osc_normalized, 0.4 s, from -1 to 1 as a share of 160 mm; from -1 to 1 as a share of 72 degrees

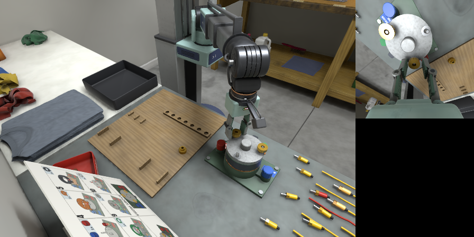R 576 -560 122, 0 0 -100, -55 -84 0, 35. Camera 762 -976 581, -53 51 -68, 73 68 -6

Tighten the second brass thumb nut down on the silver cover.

[0.004, -0.001, 0.040, 0.000, 0.000, 0.403, 0.27]
